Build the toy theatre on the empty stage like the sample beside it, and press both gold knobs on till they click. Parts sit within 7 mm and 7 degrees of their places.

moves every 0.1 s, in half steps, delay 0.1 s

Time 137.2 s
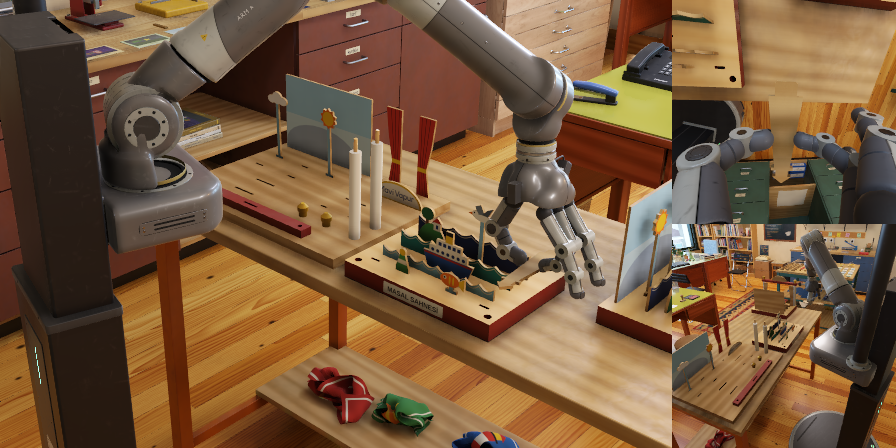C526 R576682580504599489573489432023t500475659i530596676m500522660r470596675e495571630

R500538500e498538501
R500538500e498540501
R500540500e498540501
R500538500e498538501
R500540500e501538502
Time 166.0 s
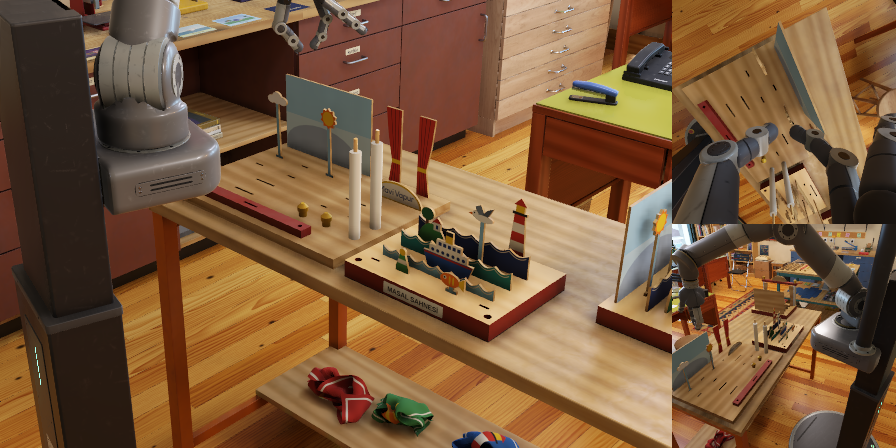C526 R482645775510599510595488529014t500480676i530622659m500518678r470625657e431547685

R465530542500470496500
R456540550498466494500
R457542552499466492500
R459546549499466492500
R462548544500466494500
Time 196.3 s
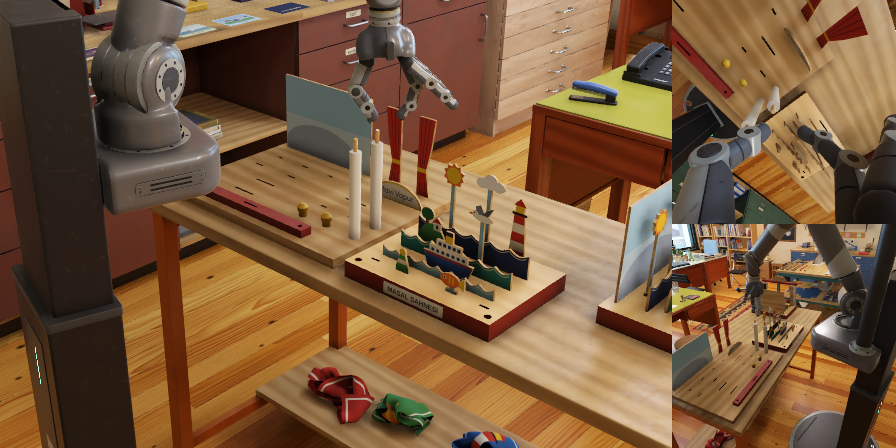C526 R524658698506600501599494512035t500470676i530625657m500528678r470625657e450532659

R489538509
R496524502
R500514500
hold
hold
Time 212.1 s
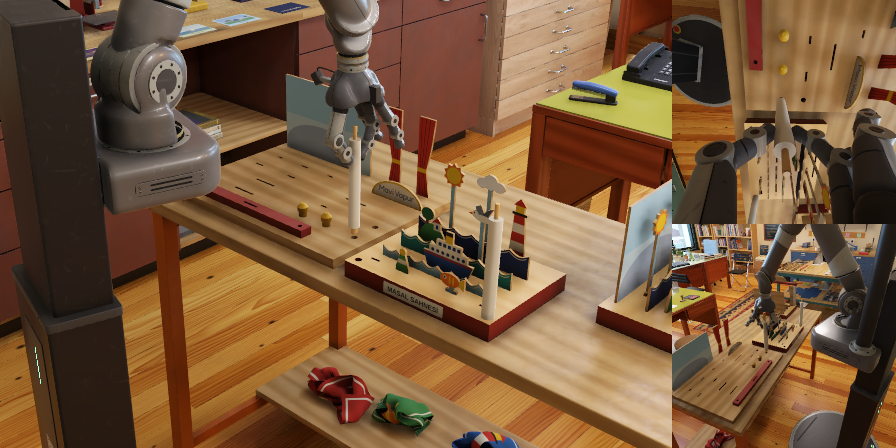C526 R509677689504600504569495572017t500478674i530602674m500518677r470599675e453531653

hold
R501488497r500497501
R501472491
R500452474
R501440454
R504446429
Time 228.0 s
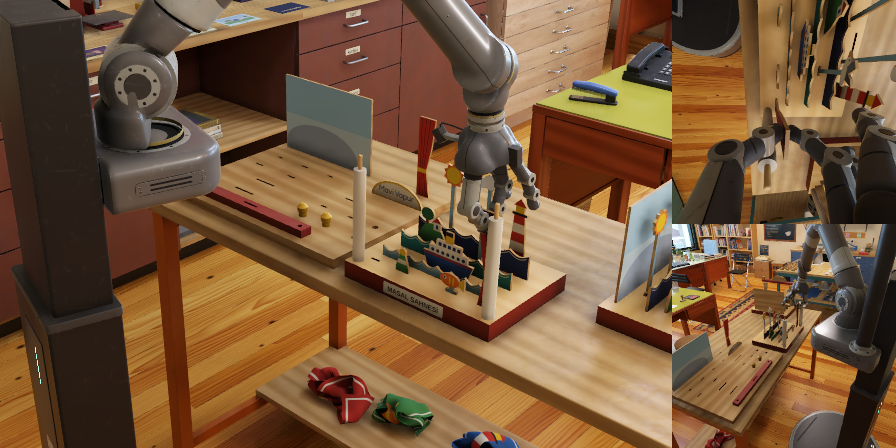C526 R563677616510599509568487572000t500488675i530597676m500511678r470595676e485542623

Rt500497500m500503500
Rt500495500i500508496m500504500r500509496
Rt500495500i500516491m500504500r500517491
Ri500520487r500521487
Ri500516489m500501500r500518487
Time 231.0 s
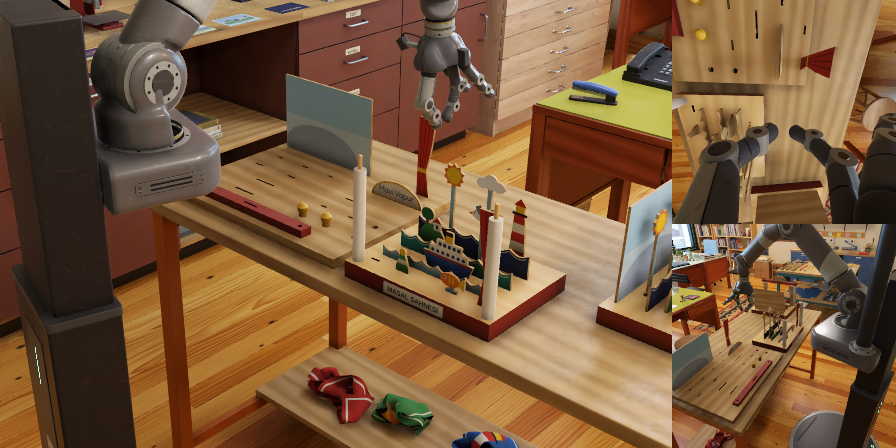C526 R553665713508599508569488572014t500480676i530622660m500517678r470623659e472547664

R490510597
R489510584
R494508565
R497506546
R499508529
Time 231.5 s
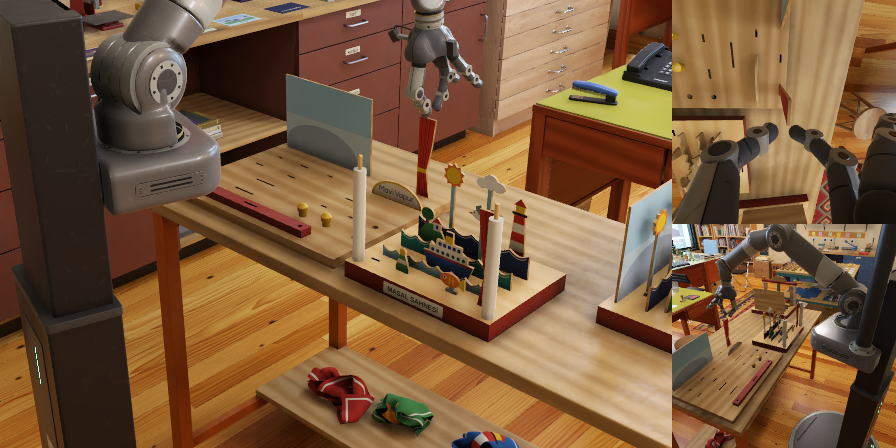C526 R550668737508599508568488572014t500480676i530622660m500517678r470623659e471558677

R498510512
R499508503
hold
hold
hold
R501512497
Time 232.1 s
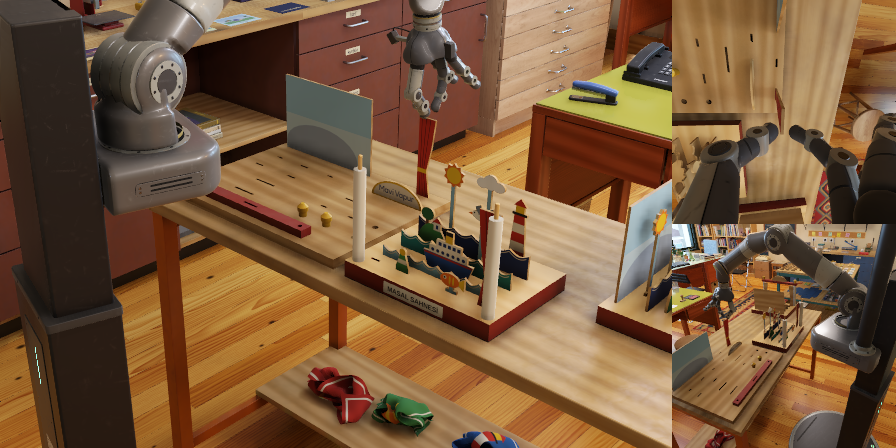C526 R550670739509599509568488572014t500480676i530622660m500517678r470623659e472561679

R501526497
R500540500
R500546500
R500538500
R500522500
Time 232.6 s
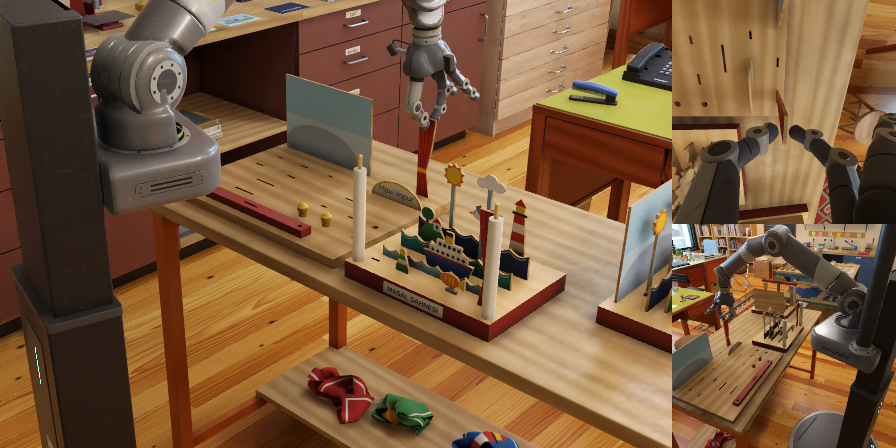C526 R550678739508599509568488572014t500480676i530622660m500517678r470623659e473564680

R500510500
hold
hold
Rt500505500i500503497m500496500r500502498
Rt500506500m500495500
Rt500506500m500495500
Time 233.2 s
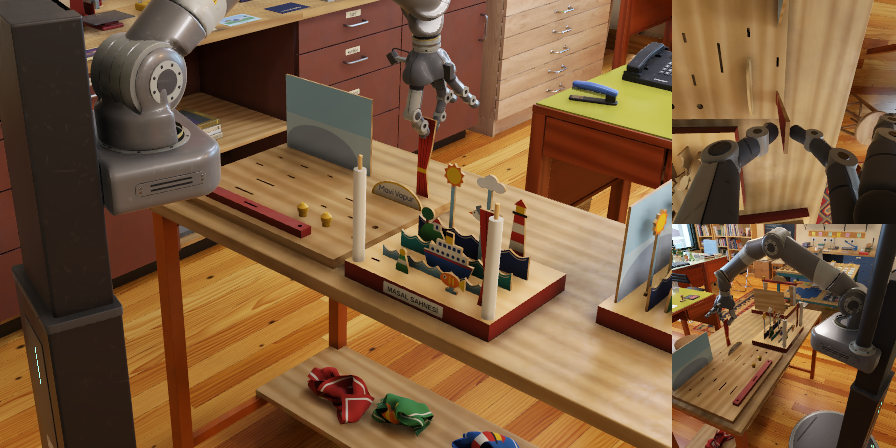C526 R550681739509599509568488572012t500481676i530622660m500516678r470623659e474566681

Rt500506500m500495500
Rt500506500m500495500
Rt500506497i500503497m500492496r500502498
Rt500516491i500500499m500474486r500499501
Rt500526484i500497503m500460473r500496503
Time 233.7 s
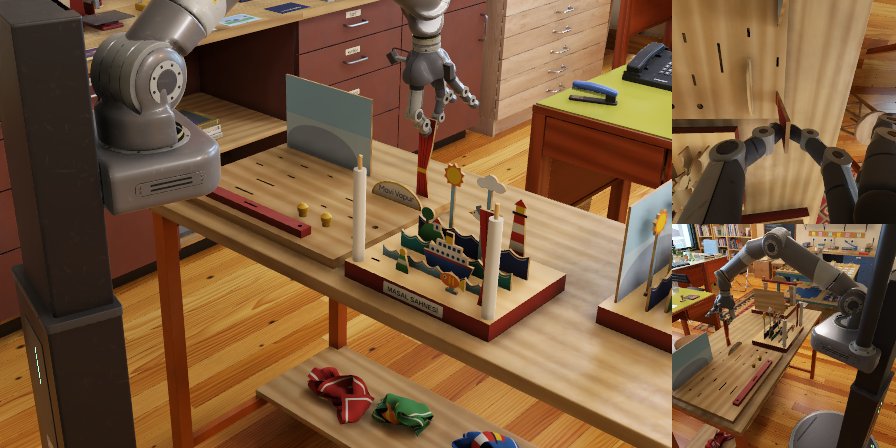C526 R550681739509599509568488572001t500487677i530621661m500512679r470622660e474565681

Rt500529482i500494504m500456470r500493506
R499492498t500528484i500494504r500492506
R499486498i500493505r500492506
R500478500i500492505r500492505
R500474500i500492505r500493505
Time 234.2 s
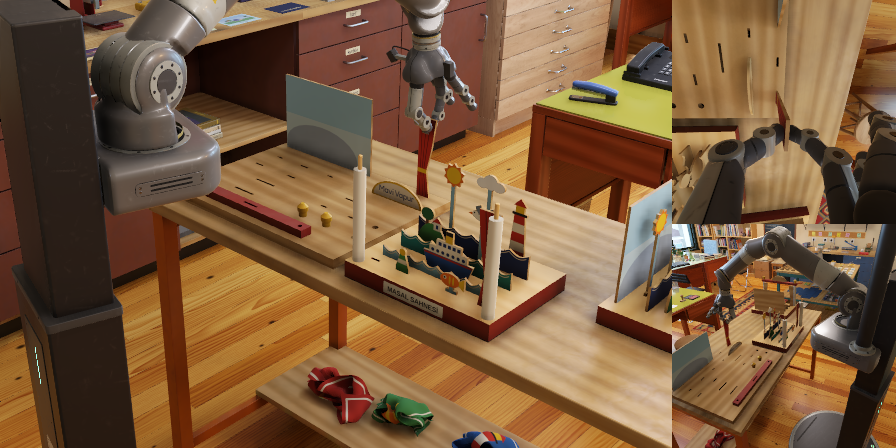C526 R550680739509599509568487572000t500490674i530613667m500511677r470614666e474565680

R500478500i500493504r500494504
R500486500i500493504r500495503
Ri500494503r500499500
R500498500i500495502r500499500
Ri500496502r500498501
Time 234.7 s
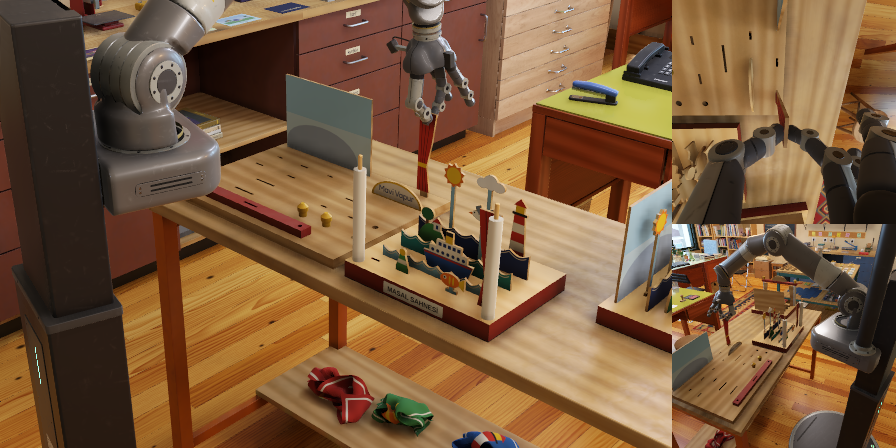C526 R550675739509599509568487572000t500490674i530602673m500511677r470604673e473563679

Ri500496502r500495502
R501498497
R499490492m500456470r500496502
R498480484r500495502
R494464464
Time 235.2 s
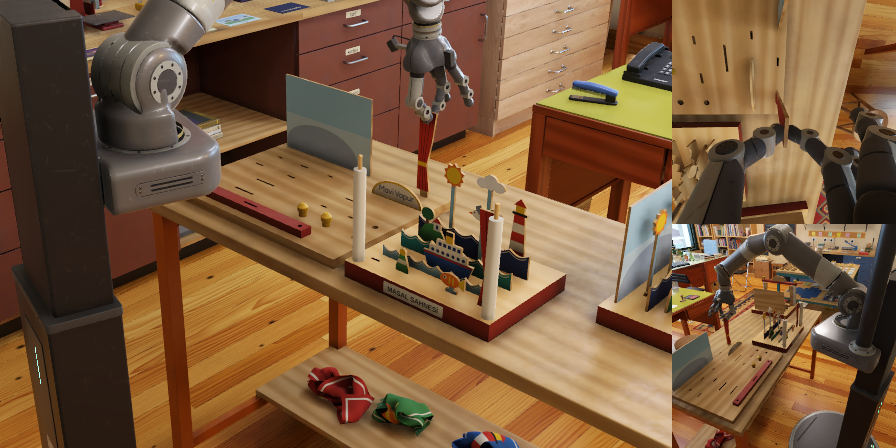C526 R550673738509599509568487572000t500490674i530595676m500511677r470599675e473562679

R488450444
R484442429
R479442418
R474452411499500503500
R470464406
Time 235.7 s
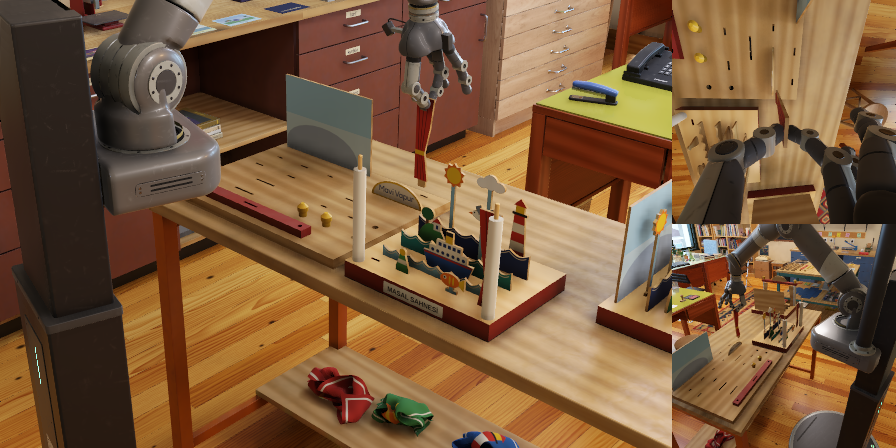C526 R546659720509599510568487572000t500490674i530595676m500511677r470595676e467546668

R466480401
R462492401
R462498401
R462498401
R461500399
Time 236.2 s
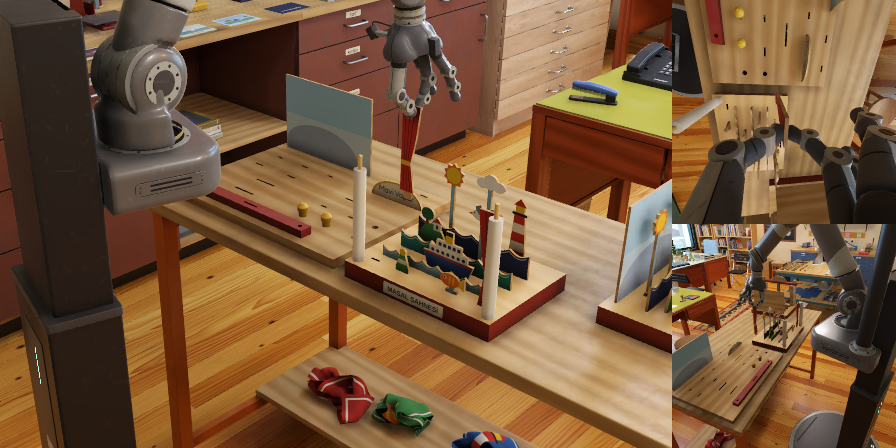C526 R536655693509599510568487572000t500490674i530595676m500511677r470595676e458532651

R462502401
R461508404501500502500
R461516406
R462528418
R466540434
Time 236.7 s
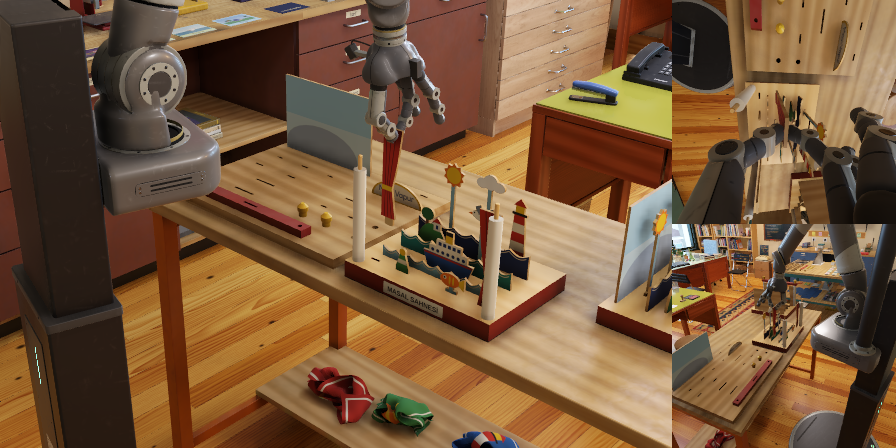C526 R525658666508599511568486572000t500490674i530595676m500511677r470595676e450524636

R474544457e508502503
R483542474
R491532489
R498522494
R500512500t500526486m500455469
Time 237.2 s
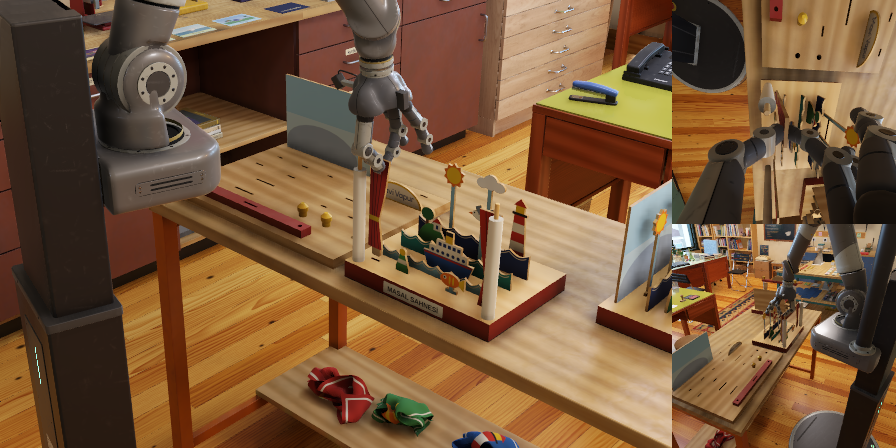C526 R520668657508599510568487572000t500490674i530595676m500511677r470595676e451525635

hold
hold
R500500500
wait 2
R497502499
R496506500
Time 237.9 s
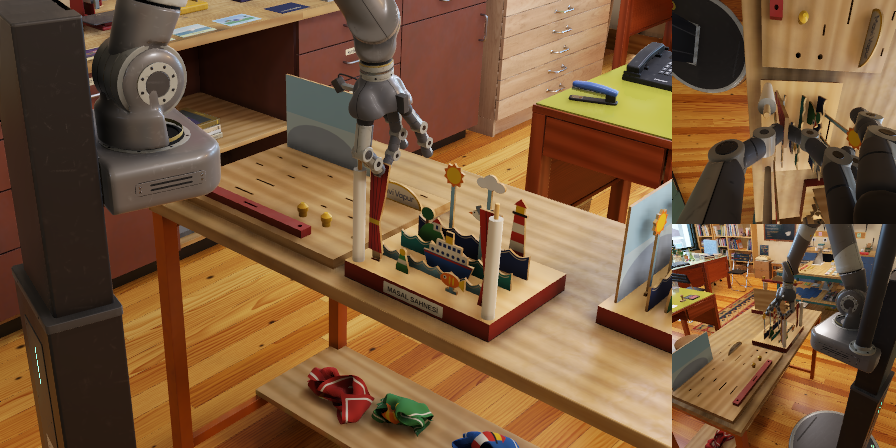C526 R520670657508599510568487572000t500490675i530595676m500511677r470595676e453525636

R496512500
R500516500
R502516499
R500514500
R500510500
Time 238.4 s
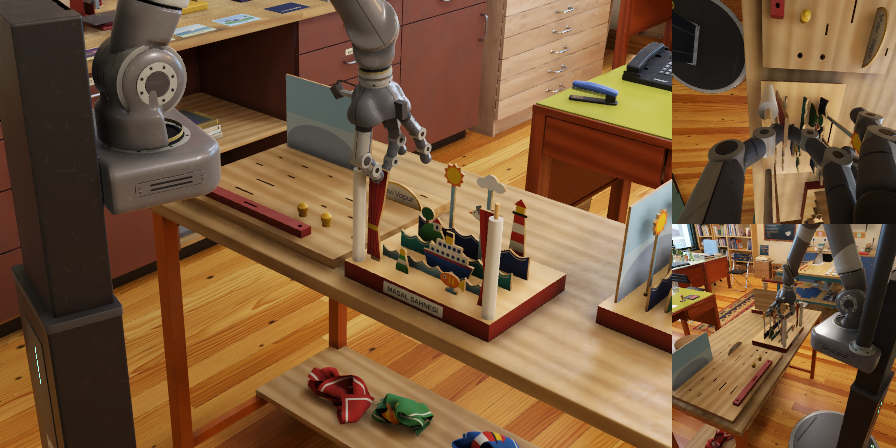C526 R520673657508599510568487572000t500490675i530595676m500511677r470595676e455526637

R500506500
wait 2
Rt500514494m500475487
Rt500501500m500499500
Rt500499500m500501500
Rt500497500m500502500
Rt500496499m500502499
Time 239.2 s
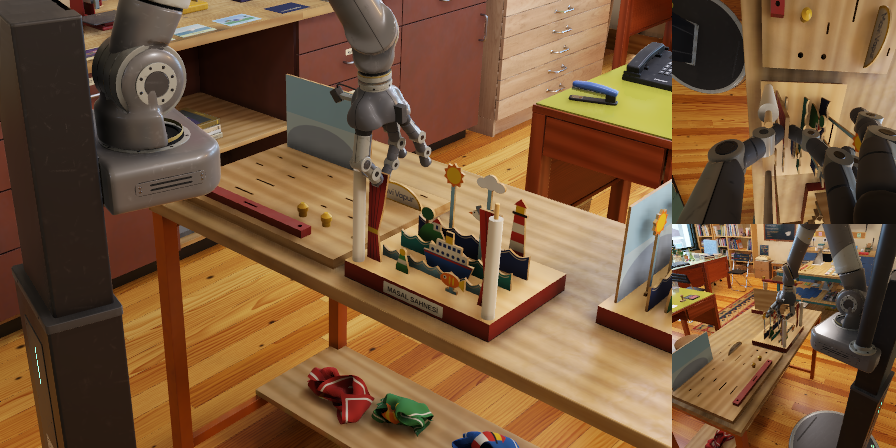C526 R520674657508599510568487572001t500489675i530595676m500513678r470595676e456527638

Rm500502499
Rt500497500
R500500500t500497501i500511494r500511494
R500496500t500497501i500517491m500501500r500517491
R501486502t500497501i500519489m500501501r500517490
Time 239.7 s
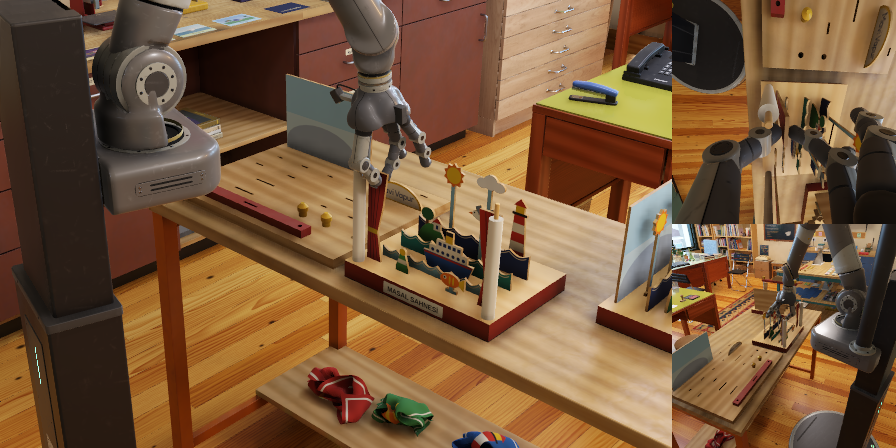C526 R520674657508599510568487572007t500485674i530595676m500515677r470595676e456527638

R501474502i500515490m500501501r500515490
R503464501r500513490
R501456508i500505495r500510493
R500448522i500505496r500507495
R494454537i500505496
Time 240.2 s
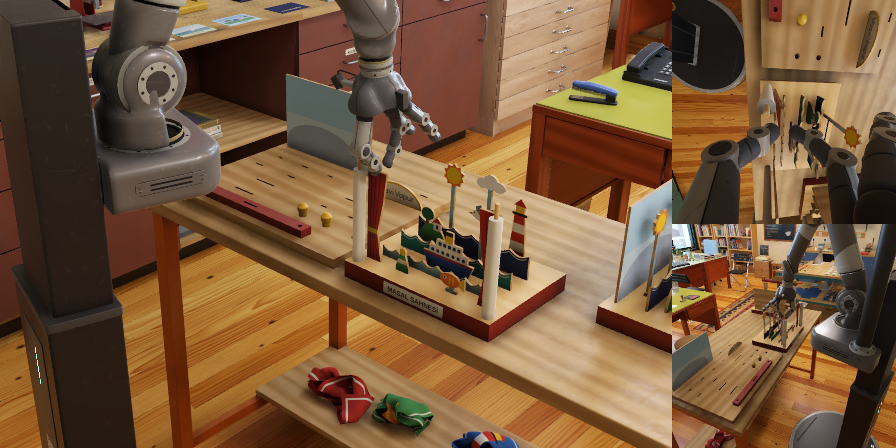C526 R520667658508599510568487572011t500482675i530618663m500517678r470621660e450524635

R483470548i500508492r500501499
R472494553i500505496
R462516554i500503497
R457526548r500502498
R462526539
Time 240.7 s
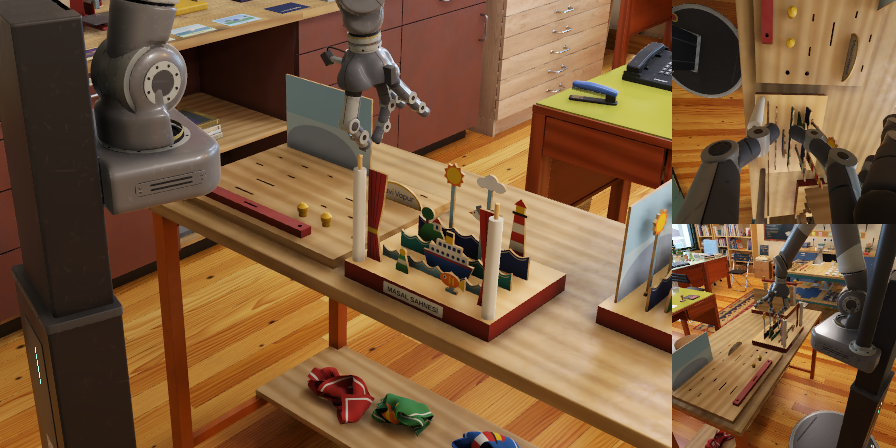C526 R515661669508599510568487572012t500482675i530624657m500517678r470623659e445523636

R472520527r500503497
R481514516
R491506510
hold
hold
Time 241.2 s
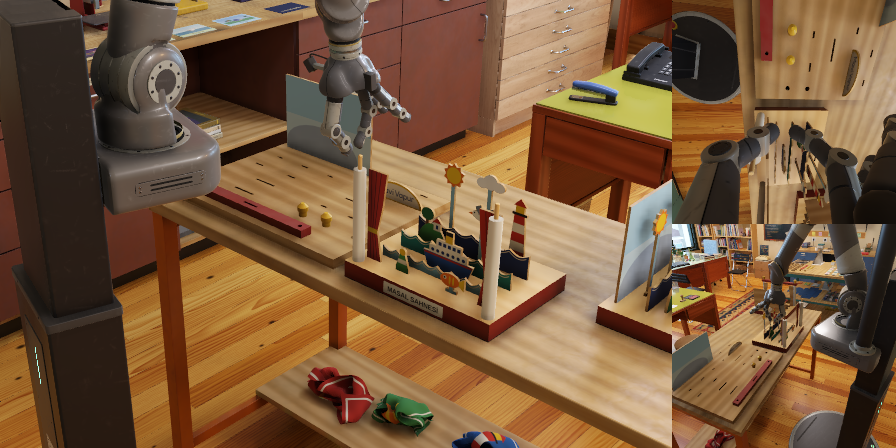C526 R507666677508599510568487572012t500482675i530625657m500517678r470622659e444523639

R500500500
hold
Rt500495502i500499501m500504501r500502498
Rt500478507i500491508m500521506r500494505
Rt500456508i500479516m500541506r500483512
Rt500438501i500472518m500559501r500475516
Rt500444494m500549496
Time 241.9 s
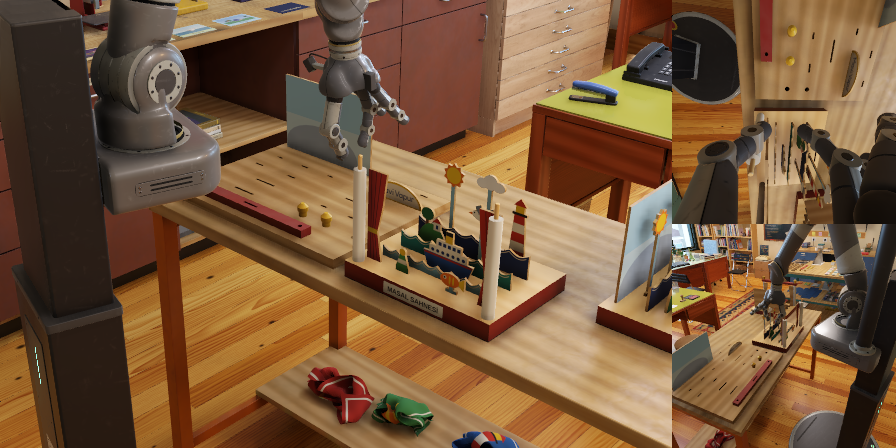C526 R507666678508599510568487572050t500463682i530616664m500537684r470614666e444523639

Rt500464492i500484507m500534493r500492503
Rt500482494
hold
hold
R498500512t500507499i500491500m500493499r500493497
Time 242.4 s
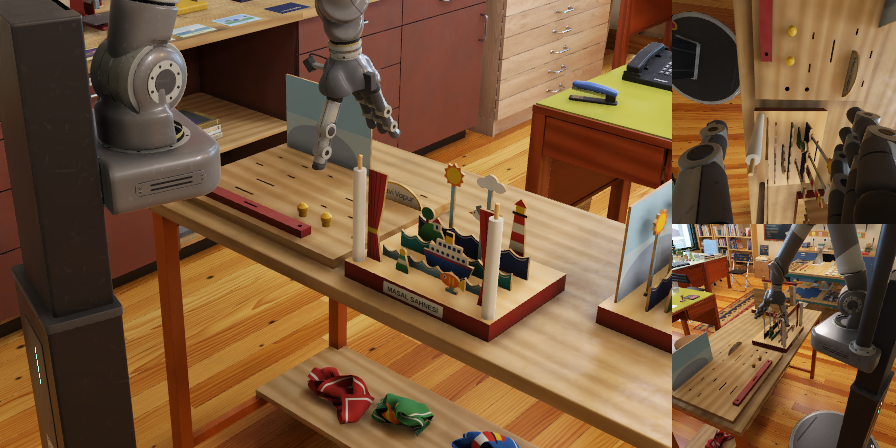C526 R507666678508599510568487572152t500410677i530591678m500589679r470589681e444523639

R496500528t500511499i500488500m500489499r500489497
R493500552t500510499i500489500m500490499r500490497
R489498574t500508499i500489500m500489500r500495498
R486500592t500507499i500489500m500488500r500490499
R484500604t500507500i500489500m500488500r500489500
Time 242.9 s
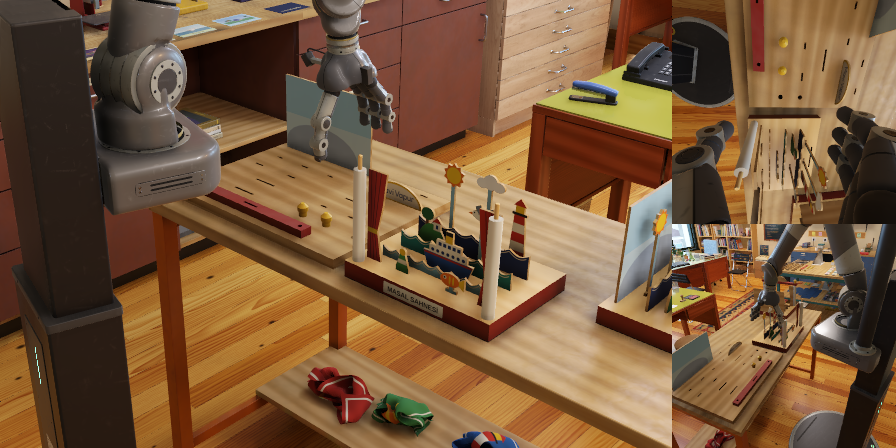C526 R505666688508599510569488572133t500420676i530576678m500576678r470577679e444525644

R485500606t500507500i500489500m500488500r500489500
R487498605499500498500t500508500i500489500m500488500r500489500
R487500605t500508500i500489500m500488500r500489500
R485500606t500508500i500489500m500488500r500489500e493530561
R485500606t500509500i500488500m500488500r500488500
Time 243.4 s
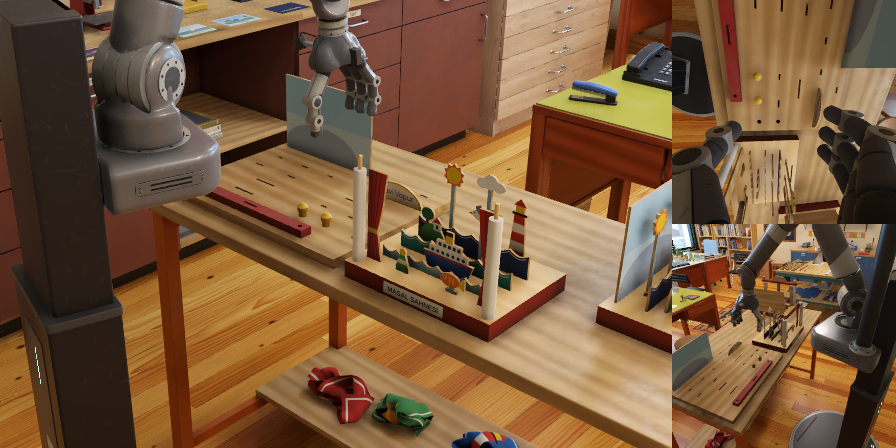C526 R501666718508599508569488572103t500431676i530559678m500557678r470560678e444531659

R485500606t500510500i500488500m500488500r500488500
R487500605t500511500i500488500m500488500r500488500
R487500605t500511500i500488500m500488500r500488500
R485500606t500510500i500488500m500488500r500488500
R485500606t500511500i500488500m500488500r500488500
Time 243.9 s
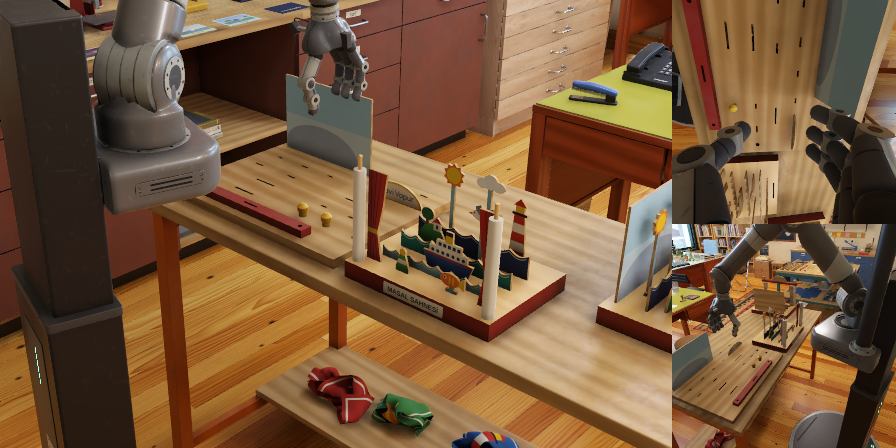C526 R497666747508599508569488572072t500444676i530541678m500539678r470542678e443541676

R485502606t500511500i500487500m500488500r500487500
R487502605t500512500i500487500m500488500r500487500
R488502602t500512500i500487500m500489500r500487500
R487502600t500513500i500494500m500495500r500494500
R487502590t500513500i500495500m500496500r500494500
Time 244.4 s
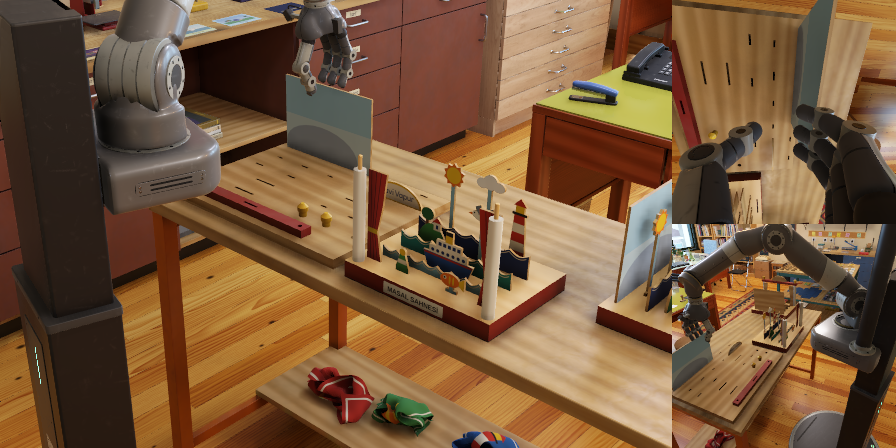C526 R492667777508599508568488572038t500460676i530522679m500521678r470523679e443558692

R490502575t500513500
R494500554t500513500
R496502538t500508497i500496498m500495498r500495498
R499506520t500504500i500500499m500499500r500500499
R500510506t500503500i500501500m500501500
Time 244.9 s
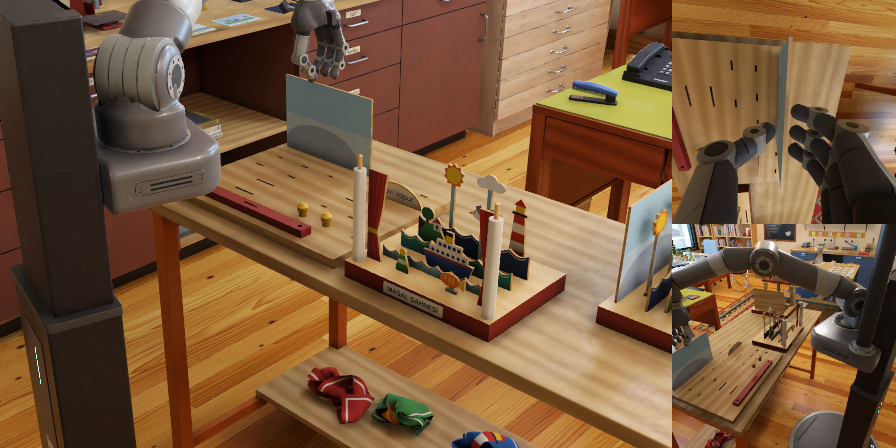C526 R489667795508599508568488572016t500477676i530517678m500517678r470517678e444575702

Rr500502501
hold
hold
hold
R500512500
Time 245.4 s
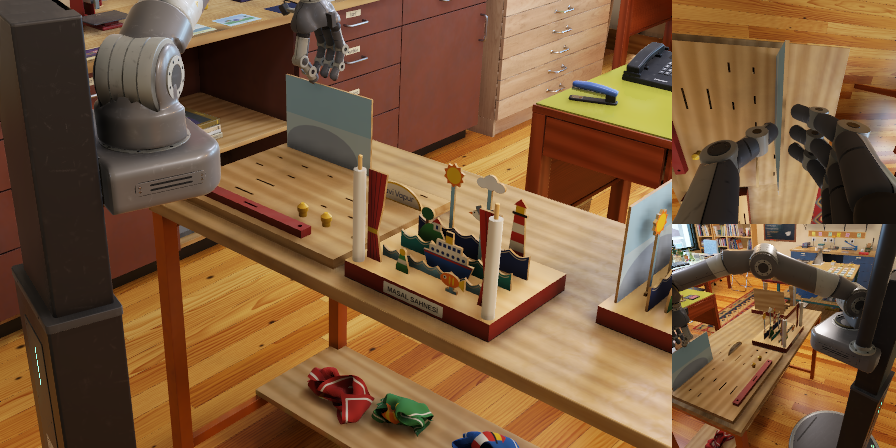C526 R489669796509599509568488572014t500480676i530517678m500518678r470518678e444576702

R503524501
R503538501
R500546500
R499540498
R500522500
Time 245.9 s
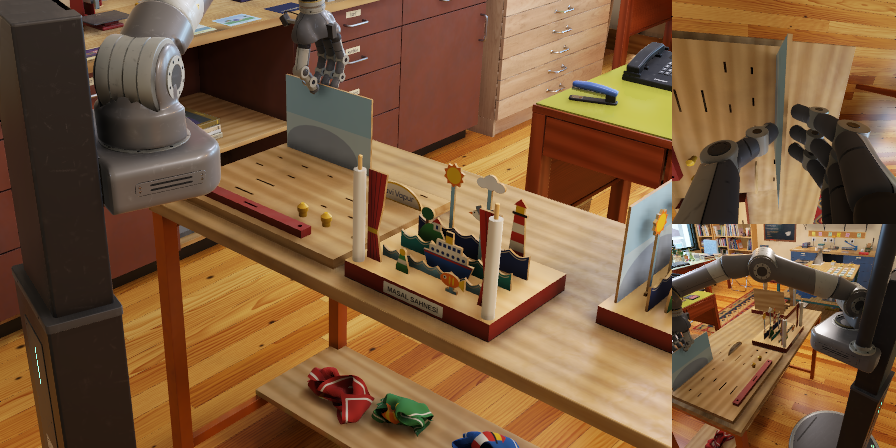C526 R490675797508599509568488572014t500480676i530517678m500518678r470518678e445580704

R500510500
hold
hold
Rt500505500i500496500m500496500r500495500
Ri500495500m500495500
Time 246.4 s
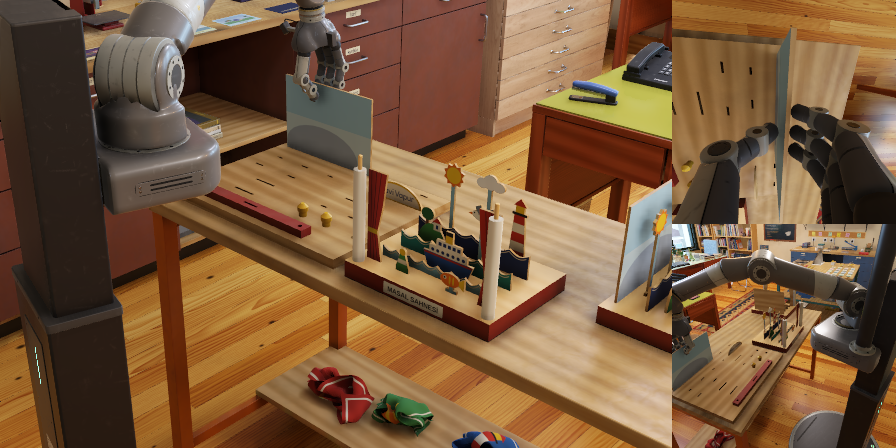C526 R489680797508599509568488572014t500480676i530517678m500518678r470518678e445581704

Rt500505500i500495500m500495500r500494500
Rt500505500i500495500m500495500r500494500
Rt500505500i500495500m500495500r500494500
Rt500501500i500495500m500495500r500499500
Rt500506497i500497499m500497499r500496498
